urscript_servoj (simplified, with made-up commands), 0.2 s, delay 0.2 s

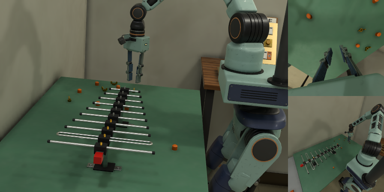R joints 66 51 42 102 -47 46 -61, 439 -288 89, 0 0 -100, 87 -49 0, 32. Torso joints 397. Base. Camera 274 1578 658, 6 -94 -33, -99 -9 8
servoj([1.1507, 0.8980, 0.7317, 1.7759, -0.8174, 0.8018, -1.0664])
rq_move(195)
set_torso([0.397])
set_base([0.000, 0.000, 0.0000])

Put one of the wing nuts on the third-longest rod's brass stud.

servoj([1.2064, 1.0033, 0.7419, 1.6516, -0.8724, 0.8425, -1.3823])
set_base([0.000, 0.000, 0.0001])
